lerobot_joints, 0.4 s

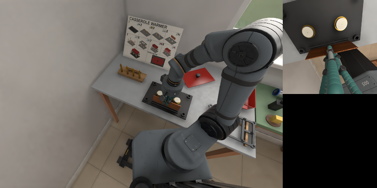R joints 59 -91 10 138 -8 38 19, 337 -8 879, -2 1 -100, 0 -100 -1, 8. Torso joints 699. Base. Head -4 58. Camera 9 164 1519, 53 -4 -85, -7 -100 0
{"j1.pos": 59.3, "j2.pos": -90.6, "j3.pos": 10.1, "j4.pos": 137.8, "j5.pos": -7.5, "j6.pos": 38.2, "j7.pos": 19.3, "grip.pos": 6, "t1.pos": 699.4, "forward.pos": 0.0, "left.pos": 0.0, "turn_left.pos": 0.0, "pan.pos": -4.1, "tilt.pos": 58.1}

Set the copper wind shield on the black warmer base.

{"j1.pos": 59.2, "j2.pos": -91.1, "j3.pos": 12.2, "j4.pos": 138.4, "j5.pos": -6.5, "j6.pos": 35.1, "j7.pos": 20.6, "grip.pos": 0, "t1.pos": 699.5, "forward.pos": 0.0, "left.pos": 0.0, "turn_left.pos": 0.0, "pan.pos": -4.1, "tilt.pos": 58.1}
